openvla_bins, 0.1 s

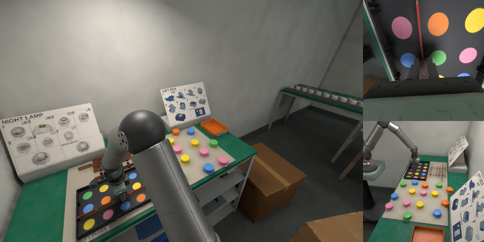R -283 361 704, -1 86 52, -52 -44 73, 17. Base. Camera 708, 0 -86 -52

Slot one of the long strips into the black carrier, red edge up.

128 128 128 128 128 128 42 128 128 128
